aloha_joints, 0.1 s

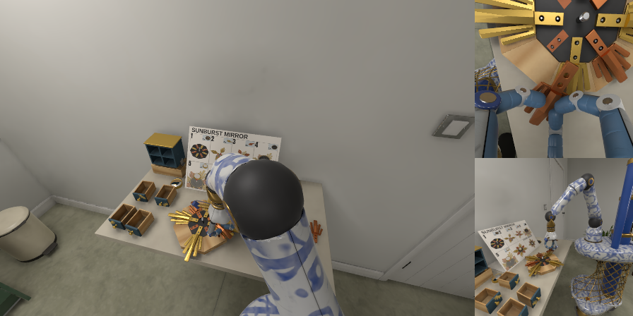R joints -51 26 -23 112 13 44 62, 417 223 69, 1 -2 -100, 77 -64 2, 9, tips 0 -20 132, 6 6 131, -6 6 130. Torso joints 501. Base. Camera 26 155 717, 78 4 -63, 5 -100 0
[-0.896, 0.459, -0.396, 1.960, 0.222, 0.765, 1.074, 0.06, 0.000, -0.020, 0.132, 0.006, 0.006, 0.131, -0.006, 0.006, 0.130, 0.501, 0.000, 0.000, 0.000]

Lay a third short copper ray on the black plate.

[-0.988, 0.515, -0.431, 1.912, 0.271, 0.779, 1.352, 0.00, 0.000, -0.008, 0.126, 0.000, -0.004, 0.123, -0.001, -0.004, 0.124, 0.501, 0.000, 0.000, 0.000]
